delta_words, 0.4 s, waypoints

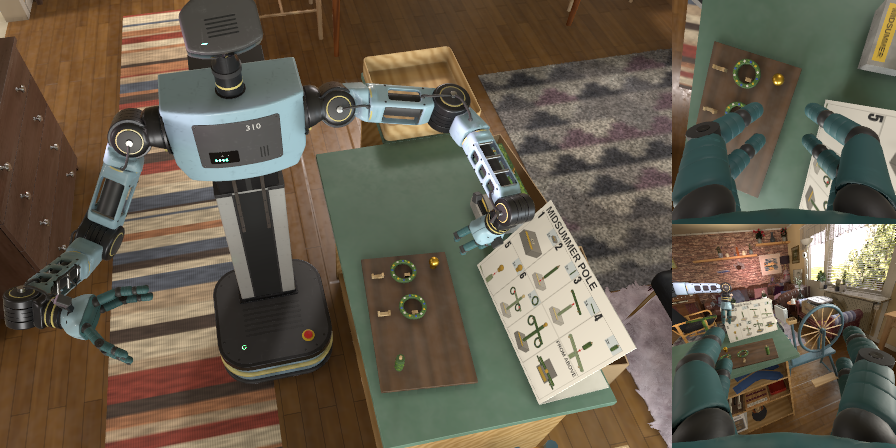R -403 1017 503, 99 8 -13, -14 11 -98, 112, tips 19 -66 131, 19 66 131, -19 66 131, -19 -66 131. L 329 1231 836, -24 94 25, 91 13 40, 40, tips 19 28 131, 19 -28 131, -19 -28 131, -19 28 131. Base. Camera 1444, -1 81 59, 100 1 0

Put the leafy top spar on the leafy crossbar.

R right 0 L left 94 down 52 near 150 tipnear 5 ccw 10 open 1t500500500i500500500m500500500r500500500 B500500500
